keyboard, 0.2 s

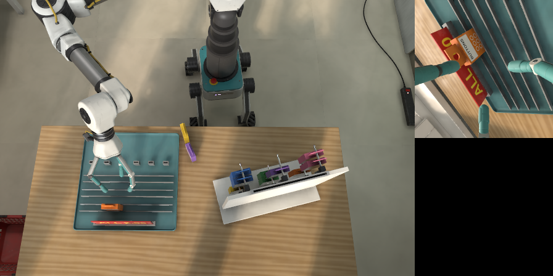R -288 1012 157, 2 83 -55, 86 27 44, 74, tips 0 -44 199, 37 22 199, -38 22 200. Base. Camera 1139, 0 95 30, 100 0 0

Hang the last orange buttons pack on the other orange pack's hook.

> a21 f22 s16
